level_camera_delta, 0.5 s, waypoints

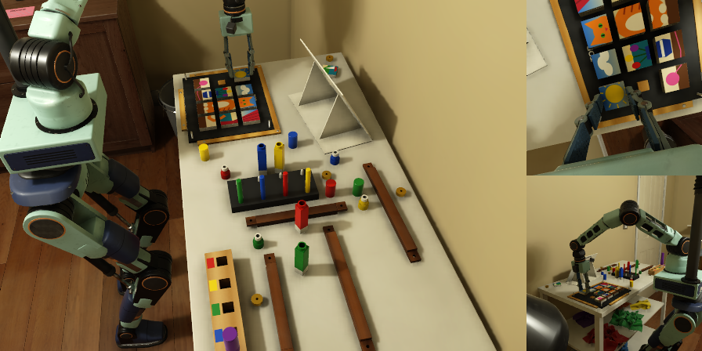R -108 877 1284, 2 99 -14, -99 0 -17, 49. Base. Camera 1730, -3 73 68, 100 4 0

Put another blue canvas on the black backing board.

R500515500501499499510 B500500500
